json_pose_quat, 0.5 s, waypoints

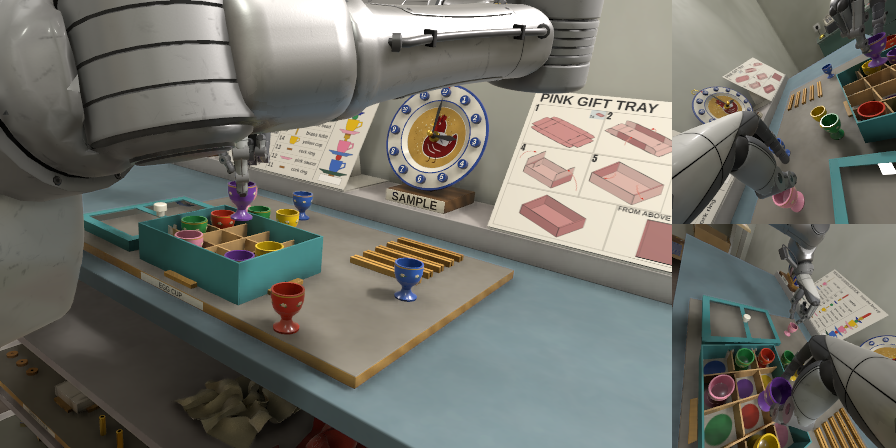R 516 -42 158, 0 0 -100, 89 46 -1, 22, tips 14 25 134, 16 76 135, 7 48 68, -11 46 60. L 766 116 124, 2 -17 -98, -16 97 -17, 6, tips 16 -35 134, 17 -66 135, 6 -48 80, -11 -44 71. Camera -190 -458 349, 90 33 -29, 36 -93 7
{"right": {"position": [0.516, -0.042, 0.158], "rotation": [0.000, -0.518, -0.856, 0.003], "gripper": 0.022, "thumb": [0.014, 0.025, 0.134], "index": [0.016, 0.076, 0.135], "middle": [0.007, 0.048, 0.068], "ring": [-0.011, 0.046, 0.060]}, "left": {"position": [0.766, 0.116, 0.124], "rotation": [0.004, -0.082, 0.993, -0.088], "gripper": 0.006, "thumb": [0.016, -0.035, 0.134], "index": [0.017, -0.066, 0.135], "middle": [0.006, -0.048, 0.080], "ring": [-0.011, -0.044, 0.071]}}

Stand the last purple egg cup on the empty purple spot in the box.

{"right": {"position": [0.526, 0.008, 0.142], "rotation": [0.000, -0.513, -0.858, 0.000], "gripper": 0.006, "thumb": [0.015, 0.038, 0.131], "index": [0.018, 0.064, 0.132]}, "left": {"position": [0.807, 0.139, 0.100], "rotation": [0.012, -0.111, 0.987, -0.114], "index": [0.017, -0.067, 0.135], "ring": [-0.011, -0.043, 0.071]}}
